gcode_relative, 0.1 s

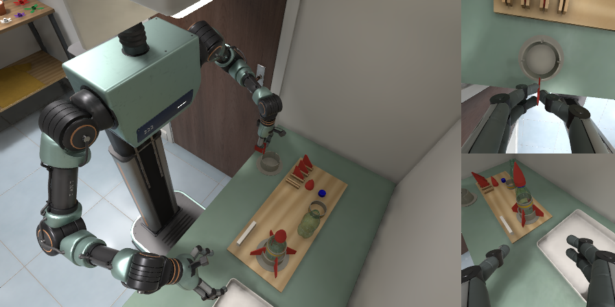R 480 -212 219, 39 55 -74, 82 -58 0, 90, tips 0 -54 145, 12 53 147, -12 53 147. L 292 354 114, 0 4 -100, 8 -100 -4, 0, tips 0 8 145, 12 -6 146, -12 -7 146. Base. Camera 633 -385 1060, -35 51 -79, 80 61 3

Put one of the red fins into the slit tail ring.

T1 G91 G1 X0.0 Y0.0 Z0.0 A0.0 B0.0 C0.0 S90.4
T2 G91 G1 X-0.4 Y-0.5 Z-5.3
